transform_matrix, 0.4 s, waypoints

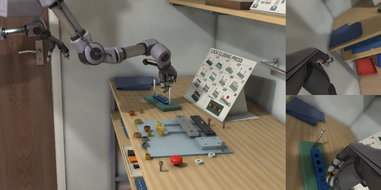R 604 -284 95, 3 2 -100, 84 55 4, 7, tips 15 35 124, 21 59 125, 5 56 125, -12 43 56, -28 40 51. L 321 340 175, 0 0 -100, -100 0 0, 96, tips 15 12 123, 26 -105 124, 5 -106 125, -16 -106 122, -40 -102 103. Base. Camera -569 -1768 589, 55 79 -27, 82 -57 1
right matrix: -0.548 0.836 0.028 0.604 0.836 0.548 0.022 -0.284 0.003 0.036 -0.999 0.095; gripper: 0.007; thumb: 0.015 0.035 0.124; index: 0.021 0.059 0.125; middle: 0.005 0.056 0.125; ring: -0.012 0.043 0.056; little: -0.028 0.040 0.051
left matrix: 0.000 -1.000 0.003 0.321 -1.000 0.000 0.003 0.340 -0.003 -0.003 -1.000 0.175; gripper: 0.096; thumb: 0.015 0.012 0.123; index: 0.026 -0.105 0.124; middle: 0.005 -0.106 0.125; ring: -0.016 -0.106 0.122; little: -0.040 -0.102 0.103
base: 0.000 0.000 0.000

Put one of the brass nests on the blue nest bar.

right matrix: -0.576 0.817 0.029 0.613 0.818 0.575 0.022 -0.280 0.002 0.037 -0.999 0.059; gripper: 0.000; thumb: 0.016 0.046 0.120; index: 0.021 0.054 0.123; middle: 0.005 0.051 0.123; ring: -0.012 0.044 0.055; little: -0.027 0.040 0.051
left matrix: 0.000 -1.000 0.001 0.320 -1.000 0.000 0.001 0.340 -0.001 -0.001 -1.000 0.175
